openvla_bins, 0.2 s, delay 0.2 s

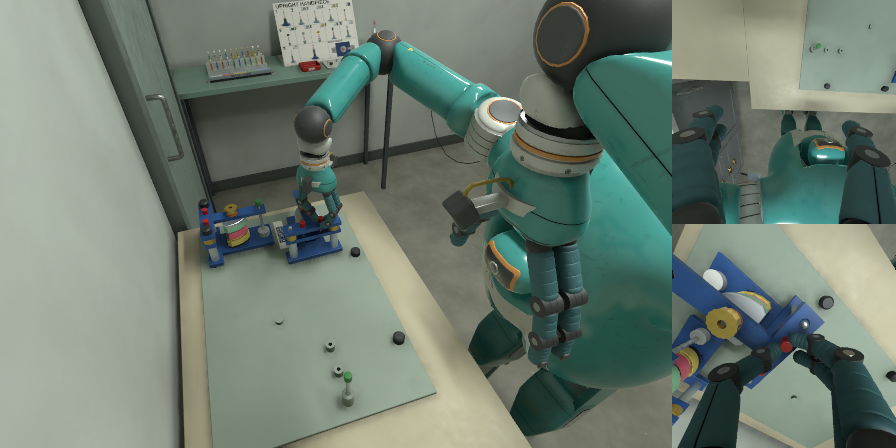R -40 -15 898, 2 75 66, 89 28 -35, 8, tips 0 -10 145, 12 13 145, -12 18 146. L 162 59 383, 2 75 66, -30 -63 72, 126, tips 0 75 145, 12 -74 147, -12 -74 147. Base. Camera 707, -2 -75 -66

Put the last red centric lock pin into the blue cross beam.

128 128 128 128 128 128 25 128 125 128 128 132 129 128 129 128 128 128 128 128 128 128 255 128 128 128 128 128 128 128 128 128 128 128 128
